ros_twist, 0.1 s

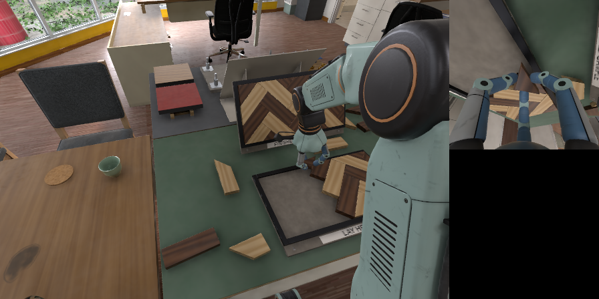R 417 -204 64, -9 -23 -97, 51 -85 16, 26, tips 0 -21 147, 18 10 147, -19 11 146. Base. Camera 56 188 601, 66 -19 -72, -27 -96 0

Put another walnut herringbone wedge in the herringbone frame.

twist: {linear: {x: -0.004, y: 0.004, z: -0.039}, angular: {x: 0.00, y: 0.00, z: 0.00}}
gripper: {position: 0.011}
thumb: {thumb_x: 0.000, thumb_y: 0.000, thumb_z: 0.000}
index: {index_x: 0.000, index_y: 0.000, index_z: 0.000}
middle: {middle_x: 0.000, middle_y: 0.000, middle_z: 0.000}
cmd_vel: {linear: {x: 0.000, y: 0.000}, angular: {z: 0.00}}
